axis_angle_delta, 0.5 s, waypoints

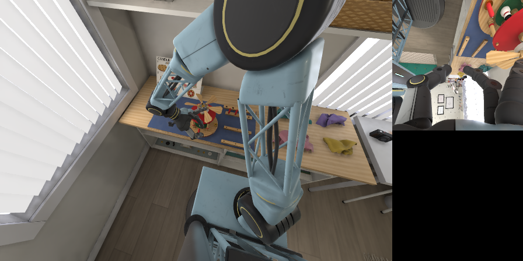R 368 294 280, 16 -64 -75, 98 18 6, 26, tips 0 -26 176, 30 123 158, 0 23 178, -30 125 157. Base. Camera 5 222 898, 49 13 -86, 26 -96 0

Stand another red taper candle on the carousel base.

position: 5.9 -5.4 1.0; rotation: 0.02 0.00 -1.00 51.1; thumb: 0.0 -0.1 0.0; index: 0.0 0.1 -0.1; middle: 0.0 0.1 0.0; ring: 0.0 0.0 0.0
base: -0.1 0.0 0.0
